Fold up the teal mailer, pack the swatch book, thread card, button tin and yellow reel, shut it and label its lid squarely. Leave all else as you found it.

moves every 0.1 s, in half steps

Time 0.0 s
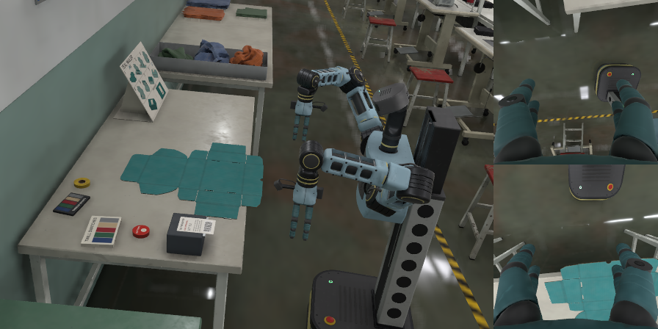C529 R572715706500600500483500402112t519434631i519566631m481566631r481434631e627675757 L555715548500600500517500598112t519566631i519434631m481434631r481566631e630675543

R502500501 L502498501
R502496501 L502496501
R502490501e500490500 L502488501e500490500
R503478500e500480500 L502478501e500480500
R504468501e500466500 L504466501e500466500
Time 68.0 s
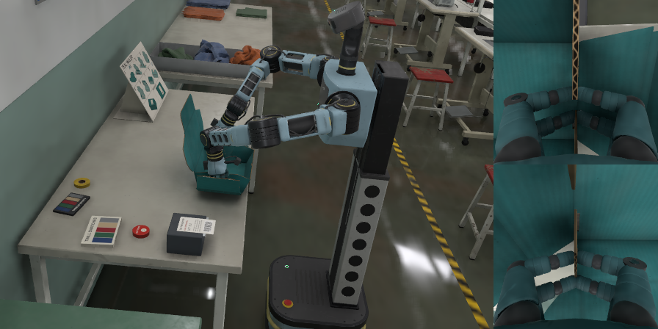C529 R483745714457590502493499400000t519494608i519507608m481505606r481495606e542663773 L496756651521598498491500400000t519506607i519493607m481494608r481507608e526668598

R504510501t500499500i500501500m500501500r500499500e500516497
Rt500497500i500503500m500503500r500497500e503516503 L500504500
R504504501t500499500i500501500m500501501r500499501 L500512500498500499500
R502478501t500498500i500502500m500503501r500497501e506510508 L500520500
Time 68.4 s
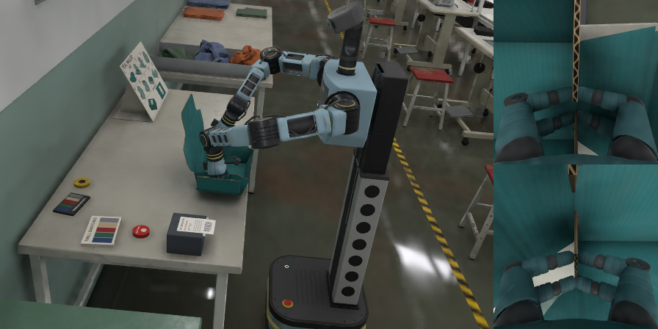C529 R484745714458591502493500400002t519491608i519509608m481507606r481493606e543665773 L496756652522598498491500400000t519506607i519493607m481494607r481507607e526669598

R502444501t500490500i500509500m500511502r500489502e510494516 L500530500
R500406503t500479503i500521503m500521505r500479505 L500538497500500500500
R503386505497500497500t500475510i500528512m500528513r500472513 L500542497502500501500
R517392527487498494500i500522511m500523512 L498538496
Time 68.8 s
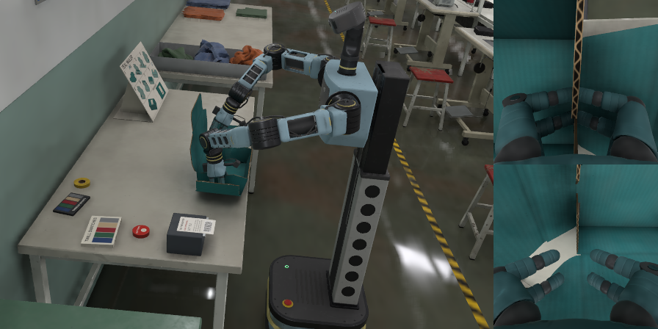C529 R485729715458591501494498400044t519469615i519530615m481528615r481472615e545662777 L496759652521598498491500400000t518505605i519493605m481494607r481507607e526670599

R536408550473496489500t500489508i500513508
R559432579460492483500t500495504r500493503 L502528494
R572452598449490477500 L504526495498500499500
R573474606445490473500
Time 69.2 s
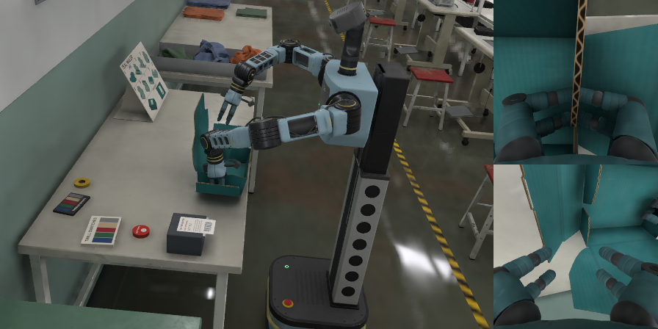C529 R496717729468592477497475403060t519462620i519538620m481538620r481462620e562659793 L496759652519598498491500400000t518505605i519493605m481494607r481507607e526671599

R566494606443490469500
R547530600440490466500
R526566591441488468500
R508594566452492474500
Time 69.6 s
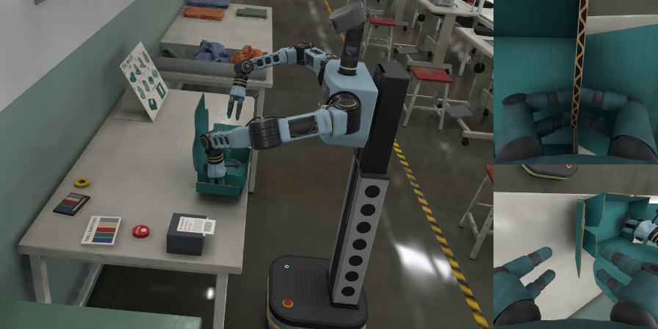C529 R504723745488582445495444418061t519462620i519538620m481538620r481462620e580662801 L496759652519598498491500400000t518505605i519493605m481494607r481507607e526671599

R501606537468494482500
R498598509485498490500e469526488
R498580493
R498548490500500500500
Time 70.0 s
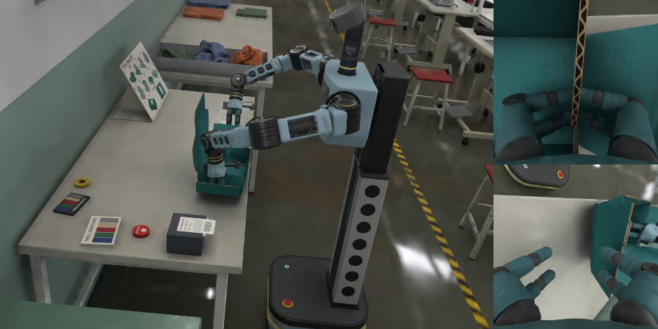C529 R504739747494576436493435424061t519462620i519538620m481538620r481462620e576667800 L496759652519598498491500400000t518505605i519493605m481494607r481506607e526671599

R499524494
L502524494
hold
hold
hold
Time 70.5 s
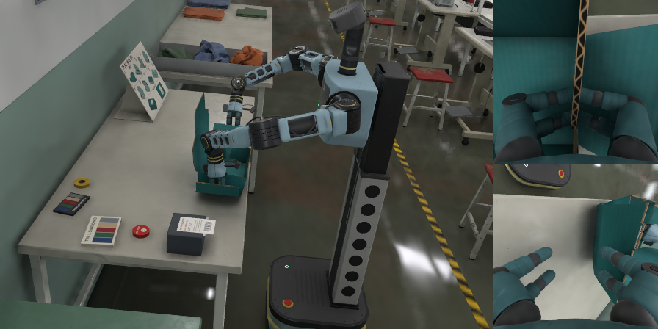C529 R505741747494577436493436424061t519462620i519538620m481538620r481462620e575668799 L496759652518598498491500400000t518505605i519493605m481494607r481507607e526671599

hold
R497498495
hold
R497498495
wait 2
L502528491
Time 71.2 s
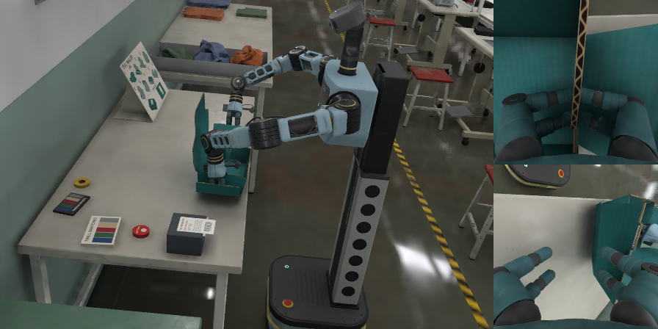C529 R504741747494577436493436424061t519462620i519538620m481538620r481462620e575668799 L496759652518598498491500400000t518505605i519493605m481494607r481507607e526671599

L502530491
L501532493
L502530494
hold
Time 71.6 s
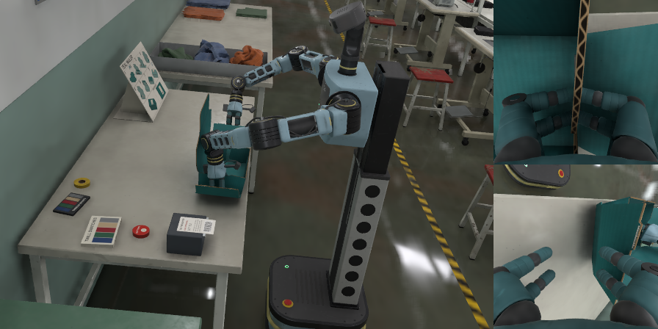C529 R504741747494577436493436424061t519462620i519538620m481538620r481462620e575668799 L495760652518598498491500400000t518505605i519493605m481494608r481507607e526671599

hold
L504528493
L504530493
hold
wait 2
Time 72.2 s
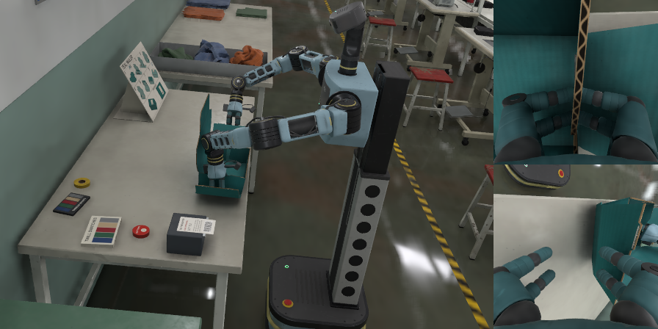C529 R505741747494577436493436424061t519462620i519538620m481538620r481462620e575668799 L495760652518598498491500400000t518505605i519493605m481494607r481507607e526671599

L499518494500500503500
L497508495501500511500
L497506495502500517500
L497506495502500520500
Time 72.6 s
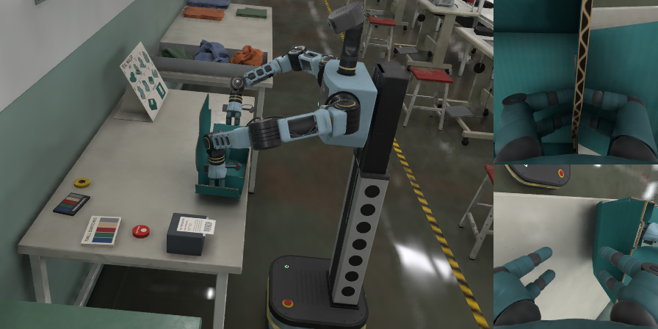C529 R504741747494577436493436424061t519462620i519538620m481538620r481462620e575668799 L495760652512599499491500400000t518505605i519493606m481494608r481507608e527670597

L501506496502500523500
L501508496502500523500
hold
hold
